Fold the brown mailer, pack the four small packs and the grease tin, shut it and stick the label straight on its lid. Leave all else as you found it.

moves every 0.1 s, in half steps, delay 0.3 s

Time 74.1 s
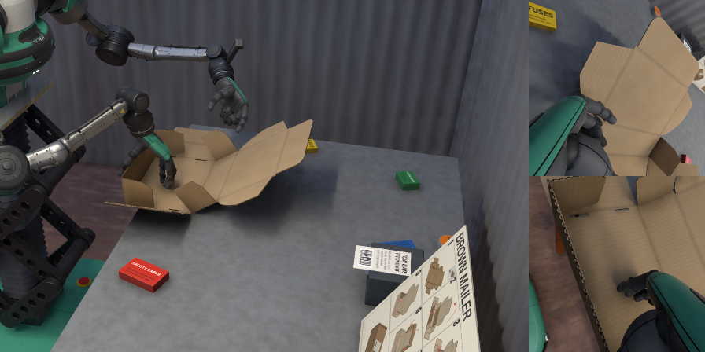C532 R437727609465592482583539539096t515492622i521605625m504606625r487607622l472603603e377688548 L486704645469518407421440514053t515500624i515407626m506456575r491460566l478461559e401687725

L459506505495498494500
L452500508490496480500
L444502509484496467500
L440508509480496460500
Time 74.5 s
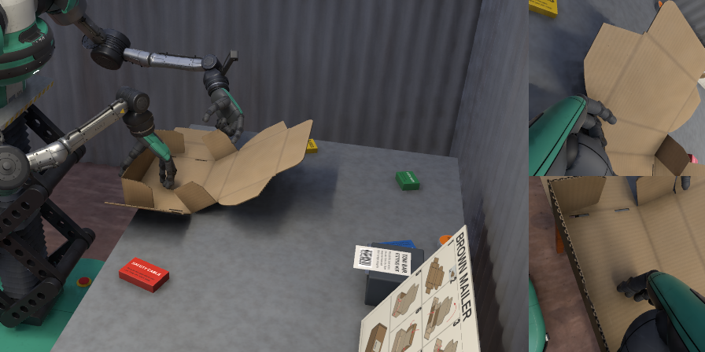C532 R437727609465592483583539539096t515492622i521605625m504606625r487607622l472603603e377688548 L482710644470518406420441514053t515500624i515407626m507456574r491460566l478461559e398690724

L440516509481496457500
L447524509483498456500
L454528509485498459500i499500500
L465526506489500468500i498501500
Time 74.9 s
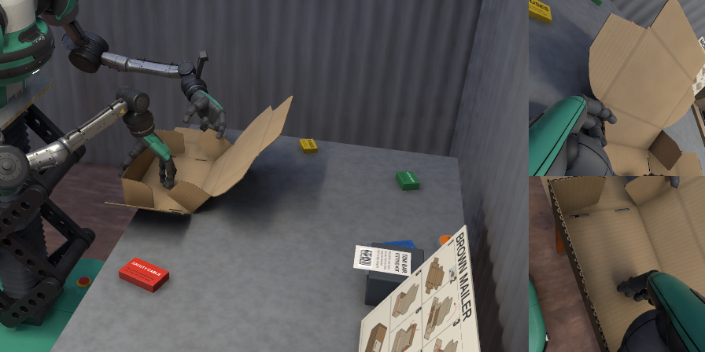C532 R437727609465592483583539539096t515492622i521605625m504606625r487607622l472603603e377688548 L470711646478514403408465516053t515500624i516406626m507456574r491460566l478461559e381695727

L477524502493500478500
L490524500496500488500
L496522498498502497500
L500516497i497499499
